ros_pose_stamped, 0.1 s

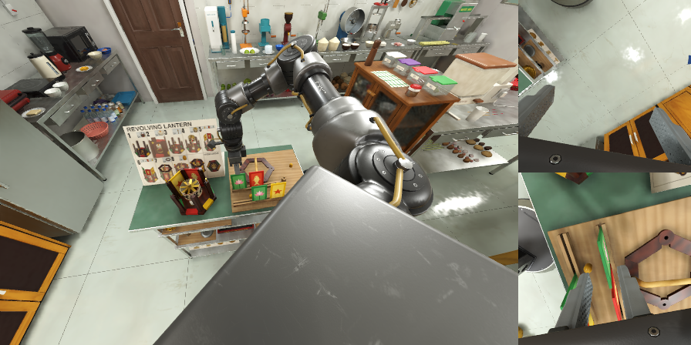R 488 -365 172, -3 3 -100, 77 -64 -4, 30. L 483 408 499, 0 0 -100, 0 100 0, 110. Base. Head -49 51. Camera 99 -59 746, 41 -48 -78, -76 -65 0
right_pose: {position: {x: 0.4876, y: -0.3649, z: 0.1716}, orientation: {x: -0.906, y: -0.423, z: 0.008, w: 0.019}}
right_gripper: {position: 0.0301}
left_pose: {position: {x: 0.4826, y: 0.4080, z: 0.4990}, orientation: {x: 0.000, y: 1.000, z: 0.000, w: 0.000}}
left_gripper: {position: 0.1100}
base: {forward: 0.0000, left: 0.0000, turn_left: 0.000}
head: {pan: -0.863, tilt: 0.892}

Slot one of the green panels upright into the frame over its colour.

right_pose: {position: {x: 0.4865, y: -0.3647, z: 0.1691}, orientation: {x: -0.906, y: -0.423, z: 0.009, w: 0.020}}
left_pose: {position: {x: 0.4832, y: 0.4091, z: 0.4984}, orientation: {x: 0.000, y: 1.000, z: 0.000, w: 0.000}}
